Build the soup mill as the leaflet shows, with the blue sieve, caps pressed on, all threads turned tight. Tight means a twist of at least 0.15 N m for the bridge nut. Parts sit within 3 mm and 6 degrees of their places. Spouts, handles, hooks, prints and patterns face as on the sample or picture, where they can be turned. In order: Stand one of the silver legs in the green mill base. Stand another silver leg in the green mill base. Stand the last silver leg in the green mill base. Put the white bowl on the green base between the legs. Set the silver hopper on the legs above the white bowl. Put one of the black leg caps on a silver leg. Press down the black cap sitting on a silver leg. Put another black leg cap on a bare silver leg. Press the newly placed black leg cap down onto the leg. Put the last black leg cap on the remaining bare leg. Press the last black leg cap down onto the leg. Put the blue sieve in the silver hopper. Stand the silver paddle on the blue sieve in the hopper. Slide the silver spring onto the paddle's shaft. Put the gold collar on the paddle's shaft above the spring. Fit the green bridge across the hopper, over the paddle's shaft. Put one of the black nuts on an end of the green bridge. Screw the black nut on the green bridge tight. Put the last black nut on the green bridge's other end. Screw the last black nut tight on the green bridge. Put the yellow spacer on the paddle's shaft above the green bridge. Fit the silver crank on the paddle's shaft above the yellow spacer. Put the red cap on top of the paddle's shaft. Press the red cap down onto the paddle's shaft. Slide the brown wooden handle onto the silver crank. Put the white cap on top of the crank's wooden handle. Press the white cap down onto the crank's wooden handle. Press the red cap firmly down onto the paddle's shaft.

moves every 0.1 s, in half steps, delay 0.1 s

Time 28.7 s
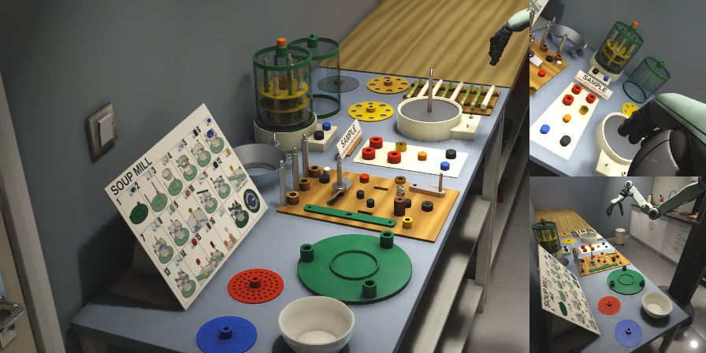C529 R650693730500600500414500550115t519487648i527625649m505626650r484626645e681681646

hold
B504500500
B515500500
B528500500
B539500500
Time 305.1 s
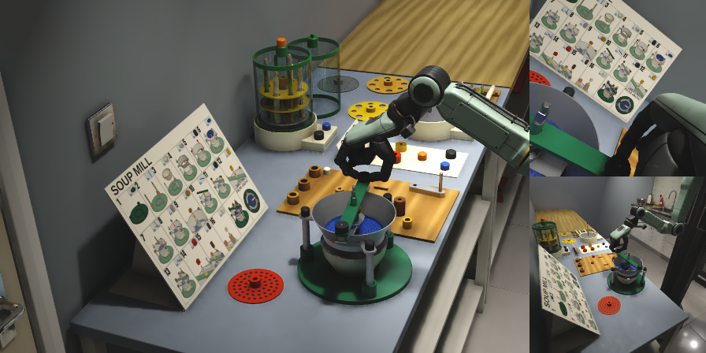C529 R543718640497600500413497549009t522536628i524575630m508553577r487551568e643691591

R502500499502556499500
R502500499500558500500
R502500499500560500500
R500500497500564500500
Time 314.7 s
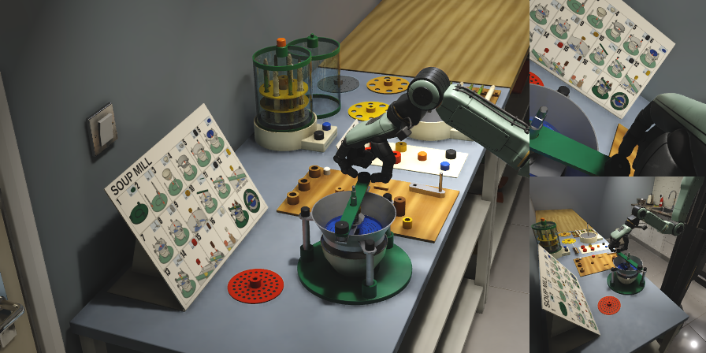C529 R543718640498600502411498545015t522532629i523581630m508552588r487548579e644691591

R496500501498442501500m500500501
R498500501500440500500
R498500501500436500500
R497500500500432500500
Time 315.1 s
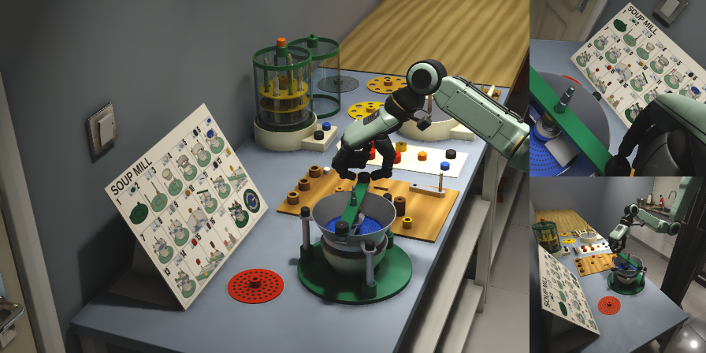C529 R542718640497600500400497501015t522532629i523581630m508552590r487548579e640691595

R497500500499430498500
R497500500499428498500
R497500500499426498500
R499500498499426498500
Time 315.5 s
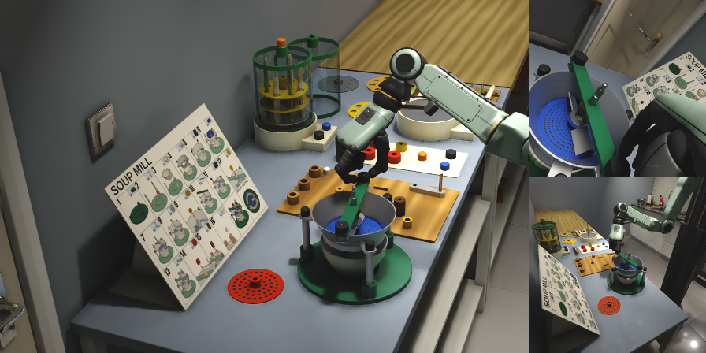C529 R541718640497600499414497448015t522532629i523581630m508552590r487548579e630688605

R499500498499432498500
R499500498499458498500
hold
hold
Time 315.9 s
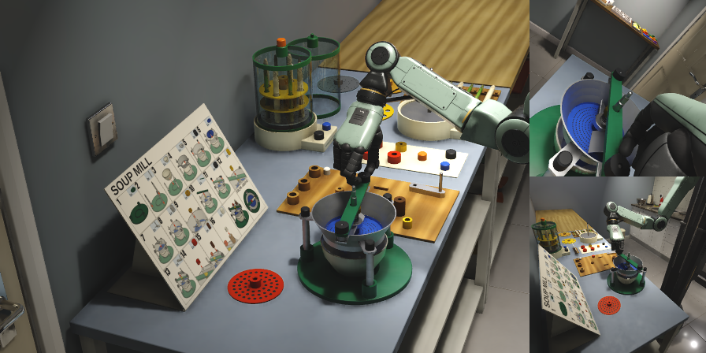C529 R541718640498600498442497419015t522532629i523581630m508552590r487548579e619683614

hold
hold
Rt500502500i500499500
R499502498t500505500i501495500
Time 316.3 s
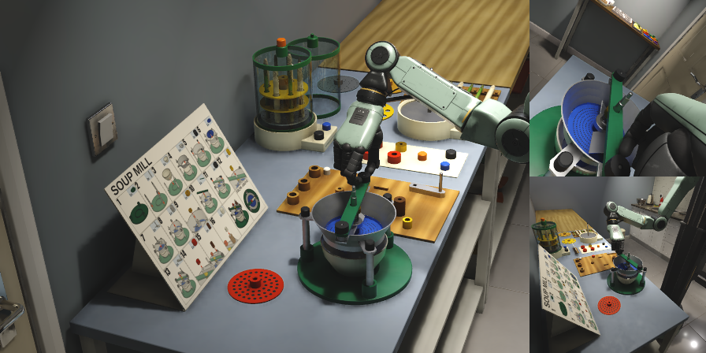C529 R541718640499600498441497419015t522532629i523581630m508552590r487548579e619682615

R500502497
Rt500499499i501495500
Rt500500499i500499499
R500500500500506500500t500504497i500495497m500500497r500501498
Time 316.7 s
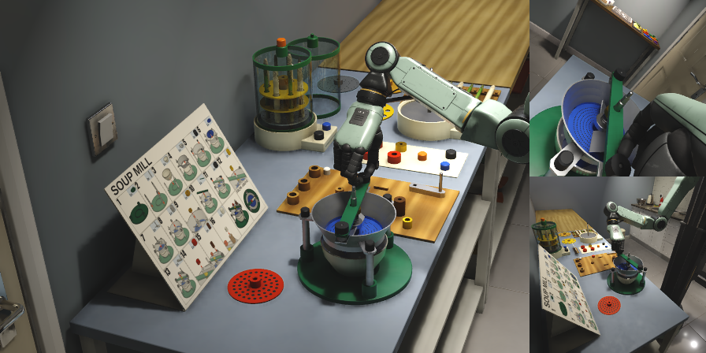C529 R541719639499600498441497419012t522534629i524577631m508552590r487548579e619682614

R501500502500532500500t501511496i501493496m500499496r500500496
R502500503500560500500i501492496
R503498500500572500500t502511497i502491497m500500496r500500497
R503498500501574502500m500500496r500500497
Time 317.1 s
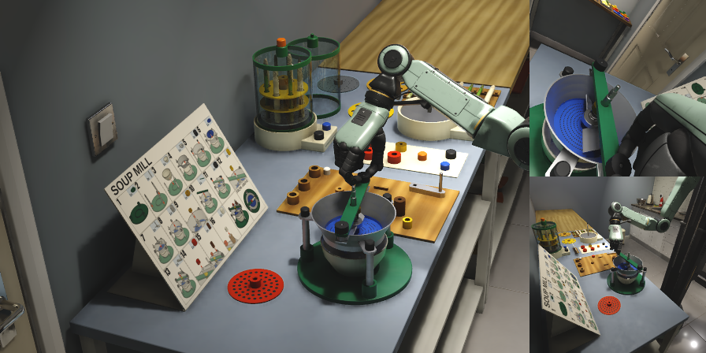C529 R541719640499600498419498441009t522536628i524576629m508551586r487548576e625685610

R503498500501572502500i502490497m500500496r500500497
R503500500500572500500i501490496m500500496r500501497
R502500499500570500500m500500496r500501497
R502500499503566500500
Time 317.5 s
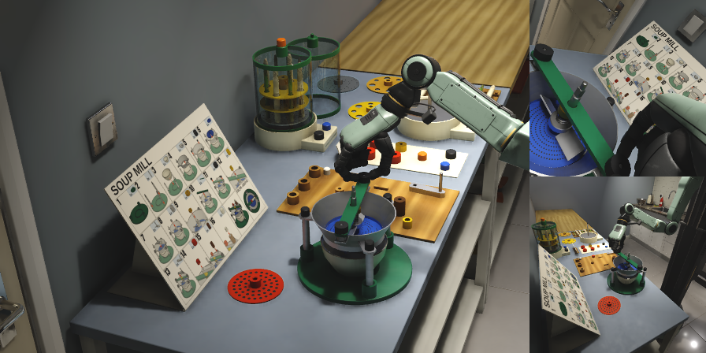C529 R542719640498600499400498493009t522536629i524576630m508552581r487549572e636690599

R503500500503562500500m500501497r500501497
R503500500501558502500
R502500499500556500500
R502500499502556499500m500501498r500501498
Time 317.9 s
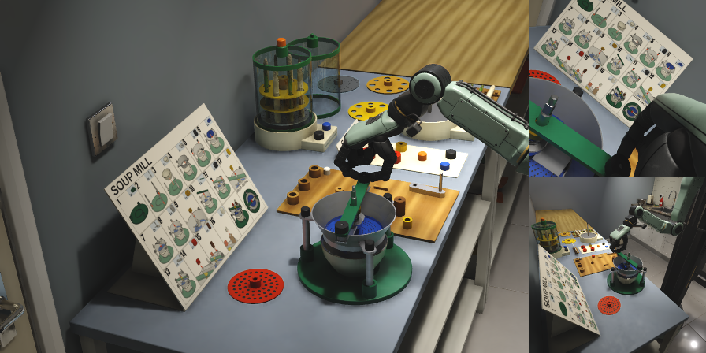C529 R543719640497600500408497539009t522536629i524576630m508553577r487550569e643691592

R502500499502556499500
R502500499500556500500
R502500499500558500500
R502500499500560500500
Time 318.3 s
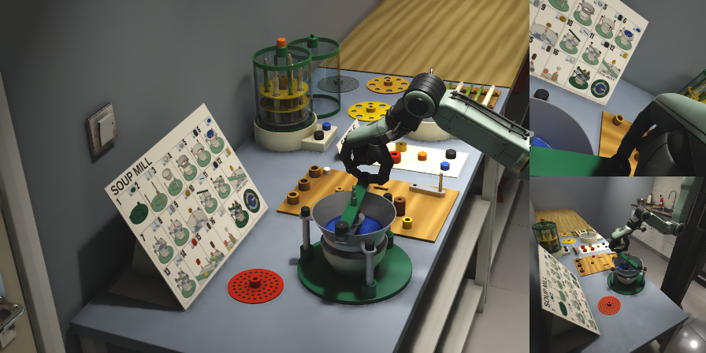C529 R543719640498600501434497575009t522536629i524576630m508554575r487551567e644691590

R500500497500564500500
R500500497502566499500
R500500497500570497500
R499500498499572498500
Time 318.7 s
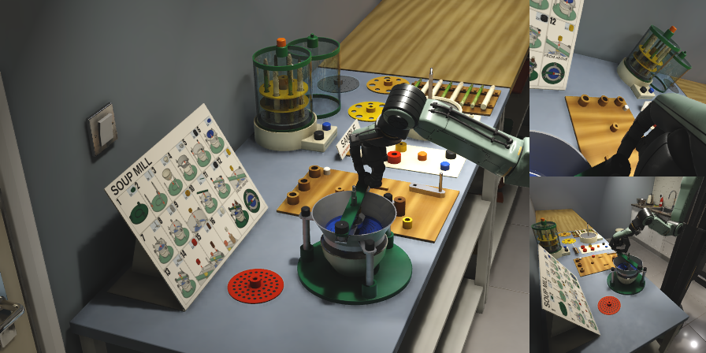C529 R544719640499600503478497597009t522536629i524576630m508554575r487551567e636691590

R499500498499574498500
R500500497499570498500
R500500497499542498500
R500500500
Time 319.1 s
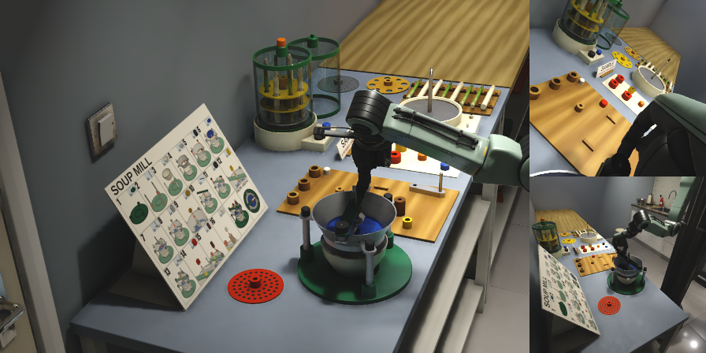C529 R543719639500600503529497596009t522536629i524576630m508554575r487551567e621687592

hold
R501498502500500500500
R500500500
hold
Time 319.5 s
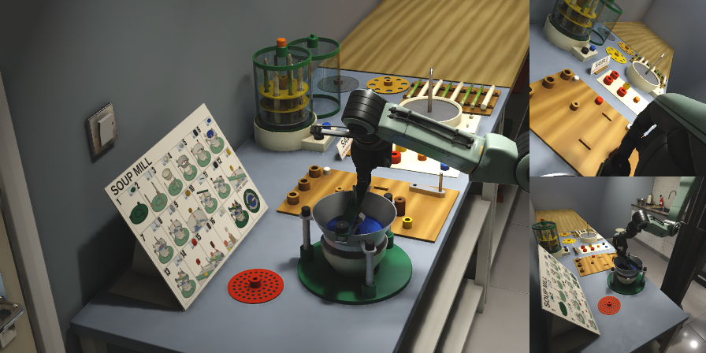C529 R544719639500600503532497595009t523536629i524576630m508554575r487551567e619686592

hold
Rt501506498i501494498
Rt500501500i500499500
Rt500499500i500501500
R500500500500494500500
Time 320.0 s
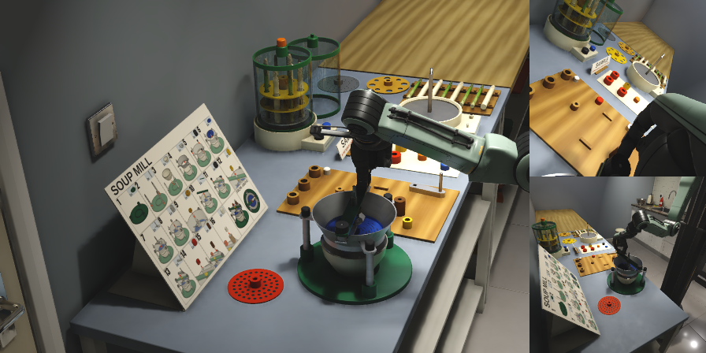C529 R544719639500600503531497595011t522535629i523576631m508554575r487551567e619686592

R500500503500468500500t500499500i500501500
R501500504500440500500t500499500
R502498503500428500500t500497500i500502499
R501498502500426500500t500497500i500502499
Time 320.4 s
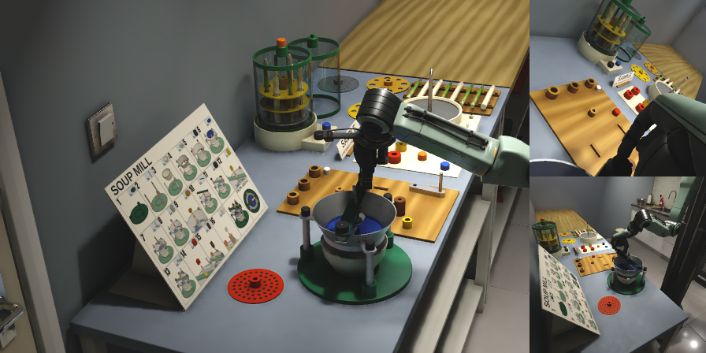C529 R543719640500600503501497600013t523534629i523578631m508554575r487551567e626688592

R500500503498428501500
R498500501500430503500t500500499m500499505r500499504
R498500501500434503500t500501500m500498508r500499506
R498500501500438503500i500501501m500498509r500499506
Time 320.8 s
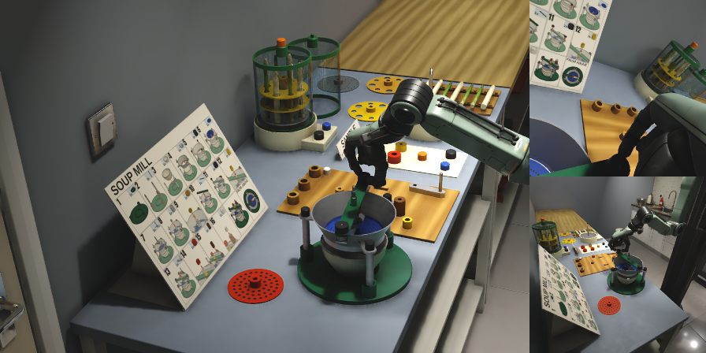C529 R543718640499600502449498586016t523531629i523580630m508553578r487550569e639691590

R498498501501442502500m500500507r500499507
R498500501501444502500m500501506r500499506
R498500501498444501500r500499505
R498500501498444501500m500500503
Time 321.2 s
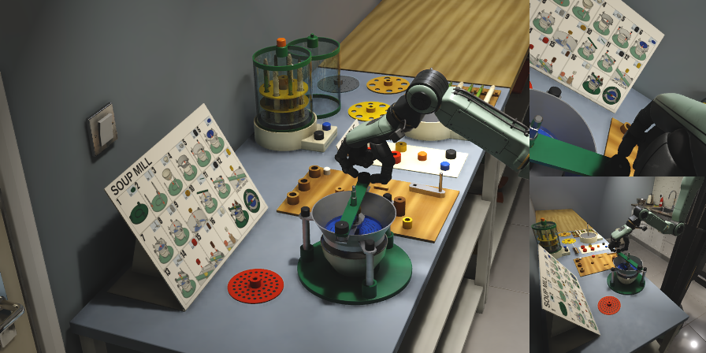C529 R543718640498600502416497555015t523532629i523581631m508552587r487549578e644691590

R497500502498444501500
R498500501500442500500r500500501
R497500500500440500500
R497500500498438501500
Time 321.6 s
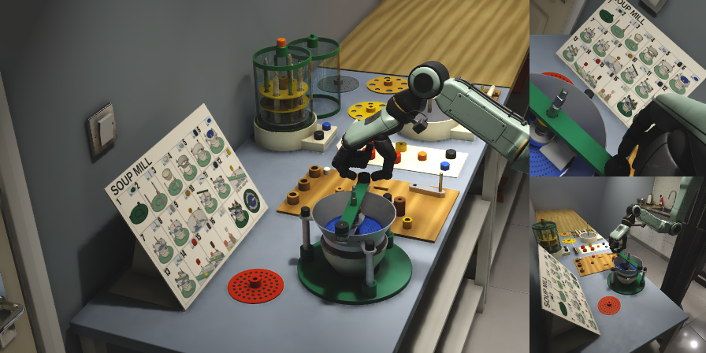C529 R542718640497600501401497513015t523532629i523581631m508552589r487549579e641691594

R497500500498432501500
R497500500500428500500
R497500500499428498500
R497500500499428498500
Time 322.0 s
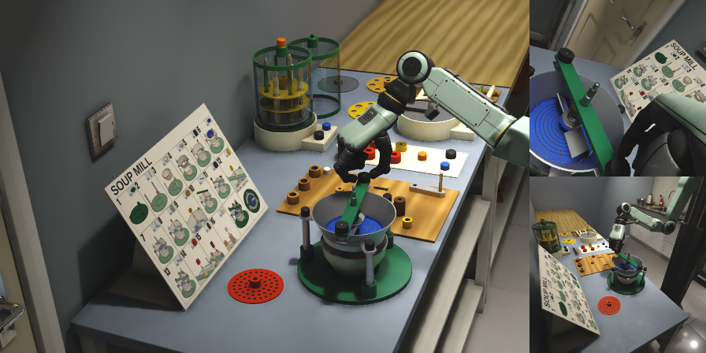C529 R541718640497600499408497461015t523532629i523581631m508552589r487549580e633689602

R499500498499426498500
R499500498499430498500
R499500498499458498500
hold
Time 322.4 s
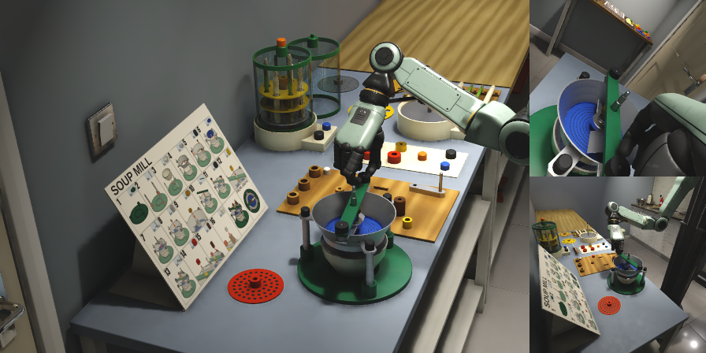C529 R541718640498600497440497420015t523532629i523581631m508552589r487549580e621683613

hold
R502498499
hold
hold
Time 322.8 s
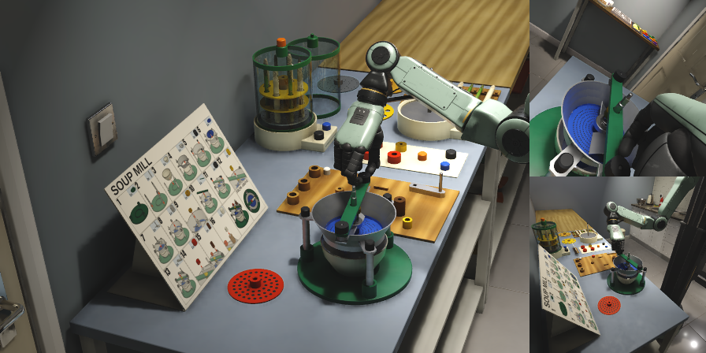C529 R541718639498600497441497419015t523532629i523581631m508552589r487549580e619682614

R498502501t500504500i500496500
R500504500502500499500t499505500i500495500
Rt499500500i500495500
Ri500499499
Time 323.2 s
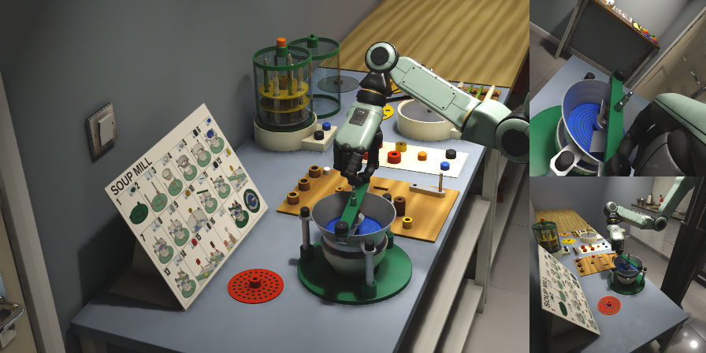C529 R541719640499600498441497419011t522535629i523578631m508552589r487549580e619682614

Rt501503498i501496498m500500499r500500499
R498502501500506500500t501509496i501493496m500500496r500500496
R498500501500532500500t502512496i502490496
R501500502500560500500t501510496m500500496r500500496
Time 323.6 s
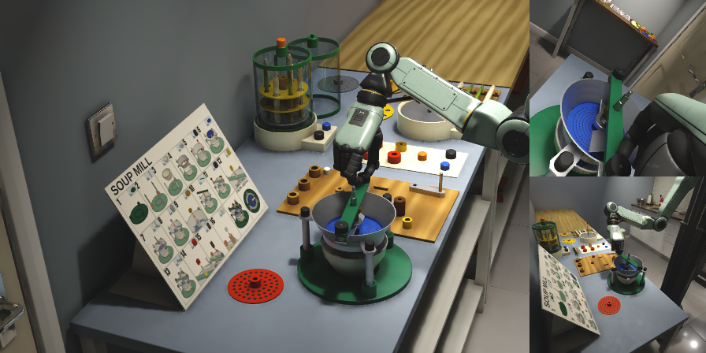C529 R541719640499600498437498423010t522535628i524576630m508552587r487549577e620683614

R506500501501572502500t502511496i502490496m500500496r500500497
R504498499501574502500m500500496r500500497
R502498499500572500500m500500496r500500497
R501500502500572500500m500500496r500501497
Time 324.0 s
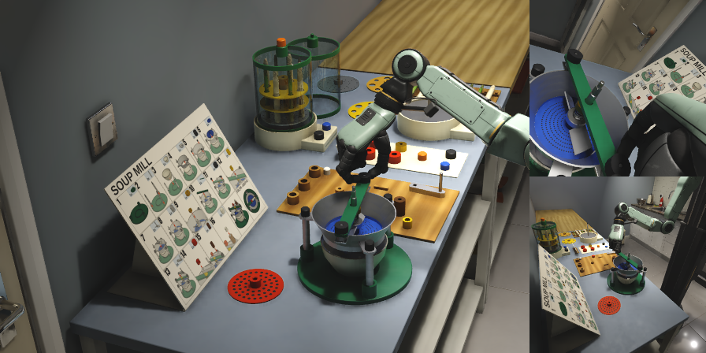C529 R542719640498600498406498466009t522536628i524576630m508552582r487549573e631688604

R501500502501570502500
R503500500503566500500m500500497r500501497
R502500499503562500500
R502500499503558500500m500501498r500501497
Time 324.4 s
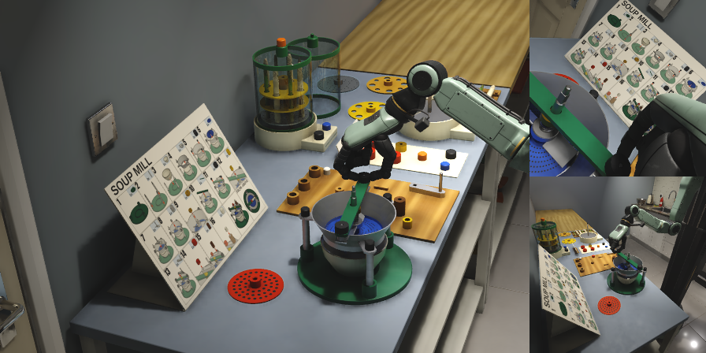C529 R542719640498600500402498518009t522536628i524576630m508552578r487550570e640691595

R502500499500556500500
R502500499500556500500
R502500499502556499500
R502498499502556499500
